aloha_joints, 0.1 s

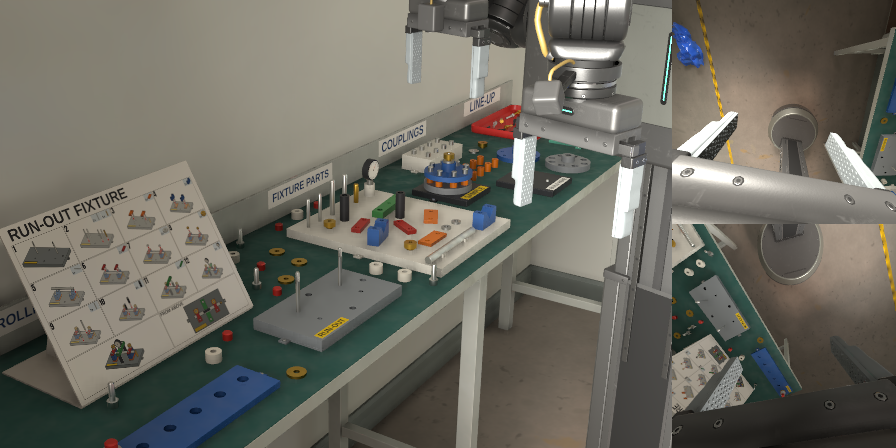R joints 130 24 -89 130 -77 39 -159, 360 -139 474, 0 0 -100, 0 100 0, 110. L joints 129 19 -129 82 -72 40 147, 586 240 442, 0 0 -100, 0 -100 0, 110. Torso joints 886. Base. Camera 1364 756 781, -62 -70 -37, -75 66 0
[2.256, 0.328, -2.250, 1.437, -1.248, 0.692, 2.568, 1.00, 2.275, 0.426, -1.559, 2.274, -1.350, 0.680, -2.783, 1.00, 0.886, 0.000, 0.000, 0.000]

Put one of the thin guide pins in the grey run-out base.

[2.257, 0.329, -2.248, 1.441, -1.248, 0.690, 2.571, 1.00, 2.275, 0.427, -1.558, 2.276, -1.349, 0.680, -2.780, 1.00, 0.885, 0.000, 0.000, -0.115]
